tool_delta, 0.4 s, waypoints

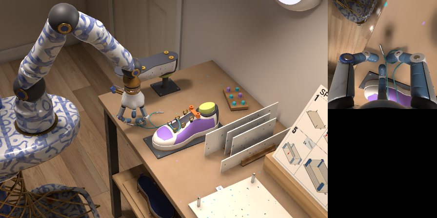R -95 1284 1448, 0 100 0, 87 0 49, 20, tips 0 -18 133, 15 9 132, -16 9 132. Base. Camera 1313, 1 65 76, 100 -2 0

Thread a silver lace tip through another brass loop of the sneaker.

R499500535500500500501t500500500i500501501m500500500
